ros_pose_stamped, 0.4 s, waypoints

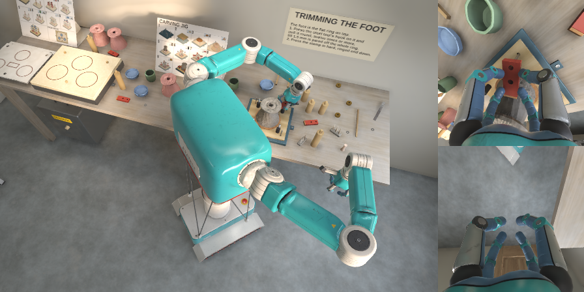R 351 -373 189, 0 0 -100, 100 -7 0, 27, tips 0 -20 123, 21 0 123, 0 20 123, -20 0 123. L 479 133 109, -2 26 -96, 72 -66 -20, 36, tips 0 25 123, 24 0 123, 0 -25 123, -25 0 123. Base. Camera -276 -544 1256, 24 46 -86, 88 -47 0
right_pose: {position: {x: 0.3512, y: -0.3729, z: 0.1891}, orientation: {x: 0.731, y: 0.683, z: 0.000, w: 0.002}}
right_gripper: {position: 0.0272}
right_thumb: {thumb_x: 0.0000, thumb_y: -0.0203, thumb_z: 0.1226}
right_index: {index_x: 0.0206, index_y: 0.0000, index_z: 0.1231}
right_middle: {middle_x: 0.0000, middle_y: 0.0203, middle_z: 0.1230}
right_ring: {ring_x: -0.0202, ring_y: 0.0000, ring_z: 0.1229}
left_pose: {position: {x: 0.4790, y: 0.1327, z: 0.1092}, orientation: {x: -0.910, y: -0.392, z: -0.041, w: 0.126}}
left_gripper: {position: 0.0364}
left_thumb: {thumb_x: 0.0000, thumb_y: 0.0247, thumb_z: 0.1228}
left_index: {index_x: 0.0239, index_y: 0.0000, index_z: 0.1227}
left_middle: {middle_x: 0.0000, middle_y: -0.0251, middle_z: 0.1233}
left_ring: {ring_x: -0.0252, ring_y: 0.0000, ring_z: 0.1227}
base: {forward: 0.0000, left: 0.0000, turn_left: 0.000}

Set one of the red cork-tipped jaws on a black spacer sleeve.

right_pose: {position: {x: 0.3504, y: -0.3736, z: 0.1893}, orientation: {x: 0.731, y: 0.683, z: 0.004, w: 0.000}}
right_gripper: {position: 0.0274}
right_thumb: {thumb_x: 0.0000, thumb_y: -0.0201, thumb_z: 0.1226}
right_index: {index_x: 0.0201, index_y: 0.0000, index_z: 0.1230}
right_middle: {middle_x: 0.0000, middle_y: 0.0200, middle_z: 0.1230}
right_ring: {ring_x: -0.0199, ring_y: 0.0000, ring_z: 0.1229}
left_pose: {position: {x: 0.4820, y: 0.1330, z: 0.1099}, orientation: {x: -0.915, y: -0.383, z: -0.042, w: 0.120}}
left_gripper: {position: 0.0209}
left_thumb: {thumb_x: 0.0000, thumb_y: 0.0110, thumb_z: 0.1171}
left_index: {index_x: 0.0046, index_y: 0.0000, index_z: 0.1138}
left_middle: {middle_x: 0.0000, middle_y: -0.0060, middle_z: 0.1139}
left_ring: {ring_x: -0.0074, ring_y: 0.0000, ring_z: 0.1143}
base: {forward: -0.0003, left: 0.0000, turn_left: 0.000}
